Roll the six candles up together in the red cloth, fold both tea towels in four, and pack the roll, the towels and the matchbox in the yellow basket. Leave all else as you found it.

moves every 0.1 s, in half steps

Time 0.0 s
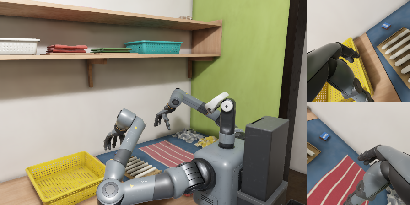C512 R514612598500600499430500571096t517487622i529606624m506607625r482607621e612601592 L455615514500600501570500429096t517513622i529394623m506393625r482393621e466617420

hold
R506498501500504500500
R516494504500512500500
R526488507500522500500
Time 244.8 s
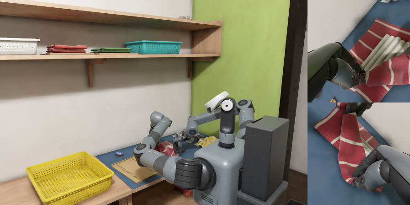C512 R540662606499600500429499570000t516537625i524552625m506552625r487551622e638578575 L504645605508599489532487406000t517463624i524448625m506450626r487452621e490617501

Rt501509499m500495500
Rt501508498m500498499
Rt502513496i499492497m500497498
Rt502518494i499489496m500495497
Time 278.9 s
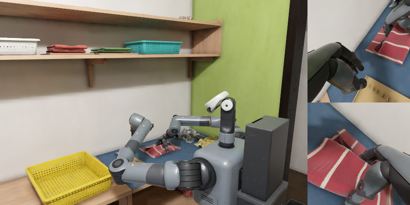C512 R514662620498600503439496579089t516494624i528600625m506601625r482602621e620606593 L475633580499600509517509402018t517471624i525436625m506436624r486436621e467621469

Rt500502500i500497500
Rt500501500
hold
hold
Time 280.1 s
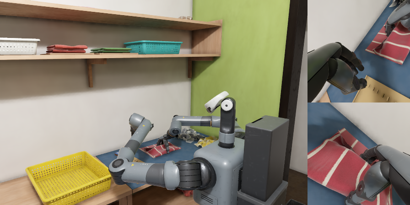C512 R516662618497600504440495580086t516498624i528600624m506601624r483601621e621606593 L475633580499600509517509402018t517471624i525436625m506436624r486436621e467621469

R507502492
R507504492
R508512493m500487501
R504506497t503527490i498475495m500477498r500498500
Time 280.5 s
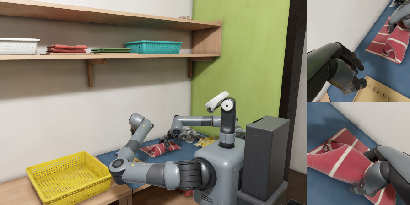C512 R517662617497600504440496580042t517524625i526579626m506588625r483596622e623605592 L475633580499600509517509402018t517471624i525436625m506436624r486436621e467621469

R504504497t502521492i498478495m500476498r500500499
R504502497t501510496i499485497m500484499
R503500495t501506498i499490498m500490499
R504500493t500498501i500499500m500497500r500499500
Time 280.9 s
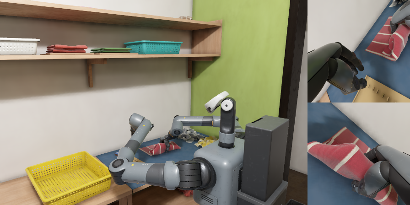C512 R518662616497600504440495580021t517531622i525566624m506571624r483596621e623605592 L475633580499600509517509402018t517471624i525436625m506436624r486436621e467621469

R504498493t500497501m500498500r500499500
R502498496t500497501i500501501
Rt500497501
Rt500497501
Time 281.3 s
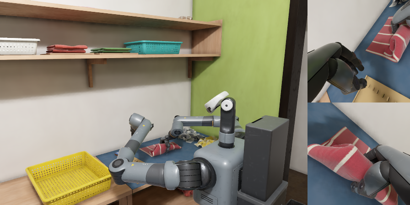C512 R518662615497600504440495580025t517528623i525567625m506571625r483595621e624605592 L475633580499600509517509402018t517471624i525436625m506436624r486436621e467621469

hold
hold
Rt500498500
hold
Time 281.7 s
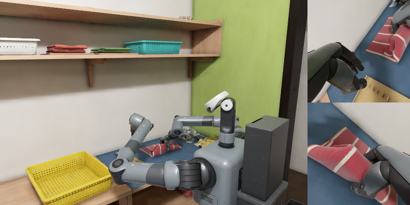C512 R518662615497600504440496580026t517526623i525568625m506571625r483595621e624605592 L475633580499600509517509402018t517471624i525436625m506436624r486436621e467621469

Rt500498500
hold
Rt500498501
Ri500501500
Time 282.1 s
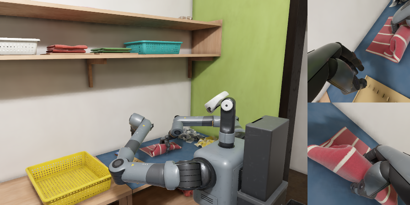C512 R518662615497600504440496580027t517526623i525568625m506570625r483595621e624605592 L475633580499600509517509402018t517471624i525436625m506436624r486436621e467621469

hold
hold
hold
hold
R505500496
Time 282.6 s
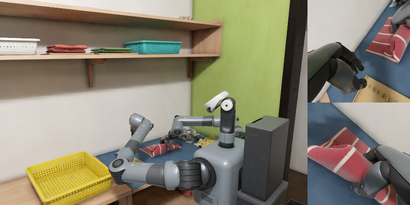C512 R518662615497600503440496580027t517526623i525568625m506570625r483595621e624605592 L475633580499600509517509402018t517471624i525436625m506436624r486436621e467621469

R507500492
R508500490
R508502489
R508502489
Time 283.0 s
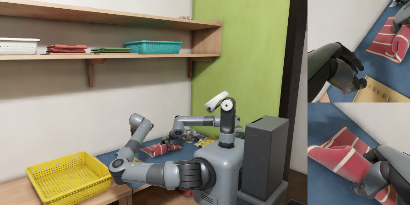C512 R519662614497600504440496580028t517526623i525569625m506571625r483595621e625605592 L475633580499600509517509402018t517471624i525436625m506436624r486436621e467621469

R508502490
R508500490
R508500489
R508502489
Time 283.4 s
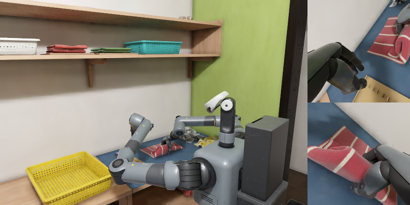C512 R521662611497600504440496580028t517526624i525569625m506571625r483595621e627604591 L475633581499600509517509402018t517471624i525436625m506436624r486436621e467621469

R508502490
R508500490
R508500490
R508502490
